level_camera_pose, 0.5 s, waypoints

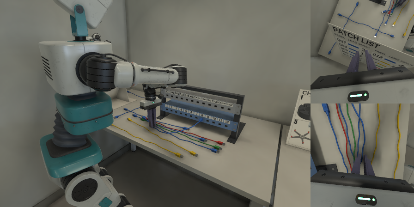R -17 513 948, 6 100 -7, -78 0 -62, 12. L -350 260 1354, 34 94 -4, -11 0 -99, 23. Base. Camera 530, 0 36 93, 100 0 0
R496628487506600493422500438012 L412565588534594496489500401023 B500500500

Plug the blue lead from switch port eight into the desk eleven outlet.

R495628487506600493422500438012 L413565588
